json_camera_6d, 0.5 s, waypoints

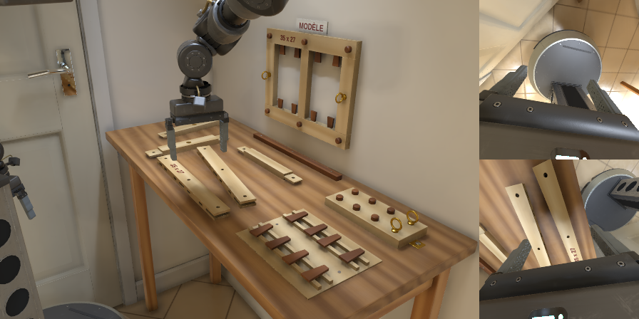R -94 -21 925, 1 92 40, -92 17 -36, 110. L -666 161 1195, 18 88 45, 93 1 -38, 110. Base. Camera 1270, 0 -91 -41
{"right": {"position": [-0.094, -0.021, 0.925], "rotation": [0.398, 0.363, -0.842, -0.917, 0.166, -0.362], "gripper": 0.110}, "left": {"position": [-0.666, 0.161, 1.195], "rotation": [0.335, -0.479, 0.812, 0.926, 0.007, -0.378], "gripper": 0.110}, "base": [0.000, 0.000, 0.000]}

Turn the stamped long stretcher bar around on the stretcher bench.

{"right": {"position": [-0.104, -0.019, 0.928], "rotation": [0.516, 0.348, -0.782, -0.857, 0.210, -0.471], "gripper": 0.110}, "left": {"position": [-0.666, 0.161, 1.195], "rotation": [0.335, -0.478, 0.812, 0.926, 0.007, -0.378], "gripper": 0.110}, "base": [0.000, 0.000, 0.000]}
